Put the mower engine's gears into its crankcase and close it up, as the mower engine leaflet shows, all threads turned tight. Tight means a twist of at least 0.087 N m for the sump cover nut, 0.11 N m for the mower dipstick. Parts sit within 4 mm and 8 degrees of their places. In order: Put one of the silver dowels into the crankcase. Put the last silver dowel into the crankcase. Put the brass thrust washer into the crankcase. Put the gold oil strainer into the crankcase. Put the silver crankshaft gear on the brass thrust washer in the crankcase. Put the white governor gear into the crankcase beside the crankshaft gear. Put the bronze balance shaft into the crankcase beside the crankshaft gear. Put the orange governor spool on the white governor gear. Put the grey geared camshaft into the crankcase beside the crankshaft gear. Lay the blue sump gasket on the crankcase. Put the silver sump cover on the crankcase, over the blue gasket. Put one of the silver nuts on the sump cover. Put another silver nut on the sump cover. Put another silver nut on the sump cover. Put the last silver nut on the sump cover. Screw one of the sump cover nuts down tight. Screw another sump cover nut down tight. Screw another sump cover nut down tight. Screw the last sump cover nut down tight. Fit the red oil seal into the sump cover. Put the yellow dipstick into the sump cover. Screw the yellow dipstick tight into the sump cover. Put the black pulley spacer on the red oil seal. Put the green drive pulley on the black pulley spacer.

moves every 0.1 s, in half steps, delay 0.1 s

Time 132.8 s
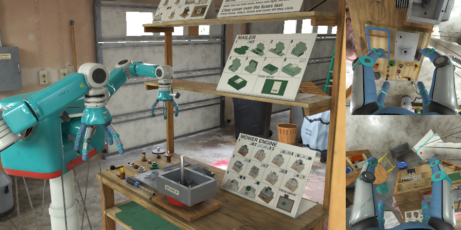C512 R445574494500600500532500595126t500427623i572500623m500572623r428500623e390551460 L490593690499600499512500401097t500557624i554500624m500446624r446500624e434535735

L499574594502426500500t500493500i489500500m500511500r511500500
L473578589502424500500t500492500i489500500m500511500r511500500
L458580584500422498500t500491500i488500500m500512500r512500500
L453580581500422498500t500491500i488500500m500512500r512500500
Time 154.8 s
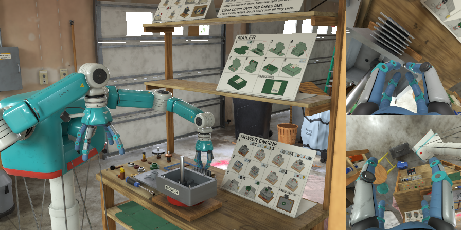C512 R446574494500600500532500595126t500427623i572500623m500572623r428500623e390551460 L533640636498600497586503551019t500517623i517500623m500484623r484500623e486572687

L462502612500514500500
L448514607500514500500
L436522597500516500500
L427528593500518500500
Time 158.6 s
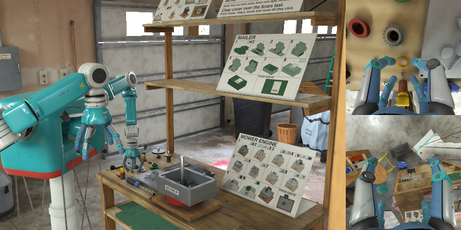C512 R445574494500600500532500595126t500427623i572500623m500572623r428500623e390551460 L442672712499600500600501493047t500530623i530500623m500470623r470500623e435552740

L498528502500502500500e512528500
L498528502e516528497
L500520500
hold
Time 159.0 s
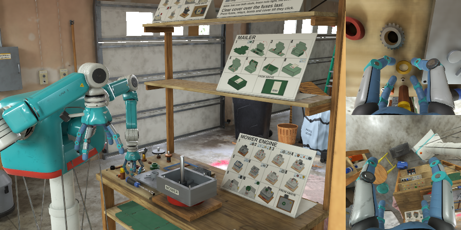C512 R445574494500600500532500595126t500427623i572500623m500572623r428500623e390551460 L442678713499600500600501492047t500530623i530500623m500470623r470500623e437557740

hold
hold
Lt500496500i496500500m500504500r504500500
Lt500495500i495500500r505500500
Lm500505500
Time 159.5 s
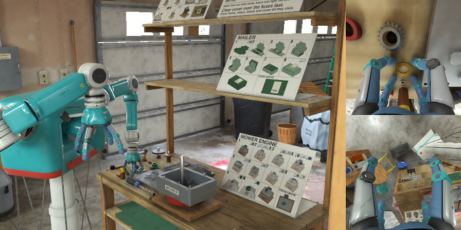C512 R445574494500600500532500595126t500427623i572500623m500572623r428500623e390551460 L442679713499600500600501492046t500530623i531500623m500470623r470500623e438558740

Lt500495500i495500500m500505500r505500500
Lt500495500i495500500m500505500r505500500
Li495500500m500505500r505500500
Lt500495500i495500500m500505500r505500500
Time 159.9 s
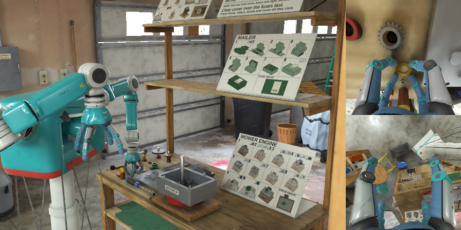C512 R445574494500600500532500595126t500427623i572500623m500572623r428500623e390551460 L442679713499600500600501492034t500524623i526500623m500476623r475500623e438558740

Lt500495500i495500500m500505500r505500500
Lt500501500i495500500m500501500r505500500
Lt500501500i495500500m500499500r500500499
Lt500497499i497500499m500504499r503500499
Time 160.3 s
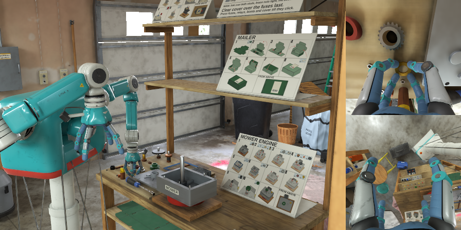C512 R445574494500600500532500595126t500427623i572500623m500572623r428500623e390551460 L442679712499600500600501492029t500521623i522500623m500479623r479500624e438558740

Lt500492498i492500497m500509497r508500497
L500496500t500492497m500510496r510500496
L502472500i492500496
L511444496t500495497i491500496m500509496r510500496
L540432475t500494497i490500495m500511495r511500495
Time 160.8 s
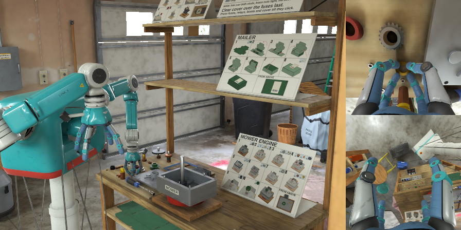C512 R445574494500600500532500595126t500427623i572500623m500572623r428500623e390551460 L443676713499600500600501492023t500517622i520500623m500481623r481500623e437556740

L571436457t500493497i489500495m500512495r512500495
L589444447i488500494m500513494r513500494
L597448443
L596450439
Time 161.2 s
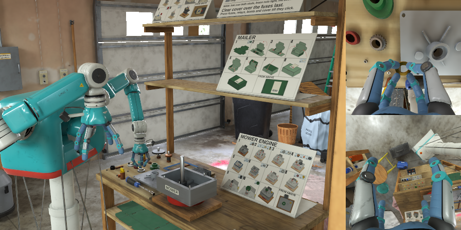C512 R445574494501600500532500595126t500427623i572500623m500572623r428500623e390551460 L457663705500600500600500492023t500517622i519500623m500481623r481500623e437549739

L593450436
L588446431
L583444428
L574442422
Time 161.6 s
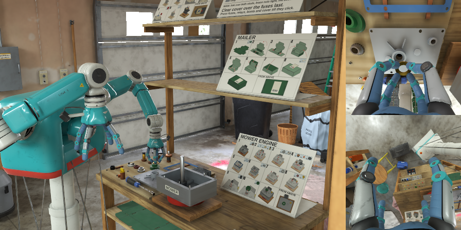C512 R445574494501600500532500595126t500427623i572500623m500572623r428500623e390551460 L478652691499600500600501492023t500517622i519500622m500481623r481500623e445552736

L566440415e560520463
L557438411
L549436408
L541436404
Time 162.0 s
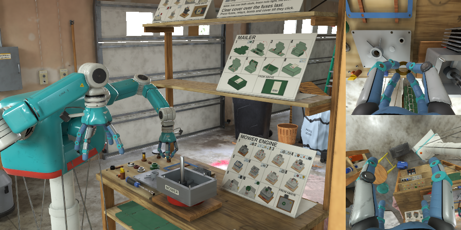C512 R445574494500600500532500595126t500427623i572500623m500572623r428500623e389551460 L493640673499600500600501492023t500517622i519500622m500481623r481500623e458557729

L537434401
L532434399
L528436400
L527446403
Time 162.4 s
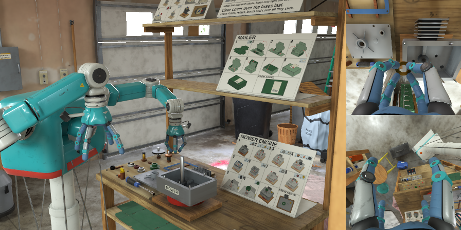C512 R445574494500600500532500595126t500427623i572500623m500572623r428500623e390551460 L503626651499600500600501493023t500517622i519500622m500481623r481500623e472560715

L525462411e546496417
L517498441
L507528474
L501526494
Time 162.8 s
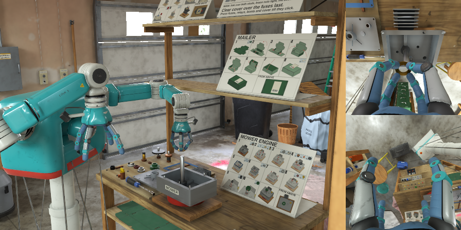C512 R446574494500600500532500595126t500427623i572500623m500572623r428500623e390551460 L509619633499600500600501493023t500517622i519500622m500481623r481500623e482560700

hold
hold
hold
hold
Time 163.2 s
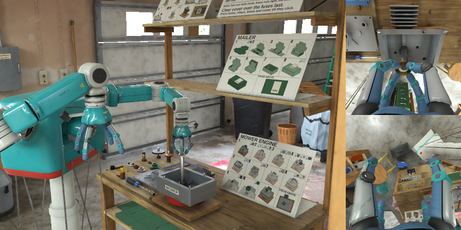C512 R445574494500600500532500595126t500427623i572500623m500572623r428500623e390551460 L509623632499600500600501493023t500517622i519500622m500481623r481500623e482562698

L498498502
L496498503
hold
L498496500500498500500
